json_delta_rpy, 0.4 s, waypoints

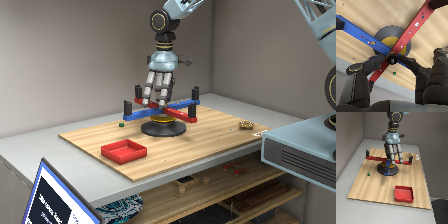R 739 125 134, 0 1 -100, -56 83 1, 37, tips 0 -30 176, 30 112 167, 0 30 178, -30 112 167. Camera -524 1037 559, 77 -57 -29, -59 -81 0

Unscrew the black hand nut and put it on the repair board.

{"arm": {"position": {"x": -0.2, "y": 1.0, "z": 0.2}, "rotation": {"roll": -0.1, "pitch": 0.0, "yaw": -46.4}, "thumb": {"thumb_x": 0.0, "thumb_y": -0.5, "thumb_z": 0.0}, "index": {"index_x": 0.0, "index_y": 12.1, "index_z": -9.3}, "middle": {"middle_x": 0.0, "middle_y": -1.0, "middle_z": 0.5}, "ring": {"ring_x": 0.0, "ring_y": 12.1, "ring_z": -9.3}}}
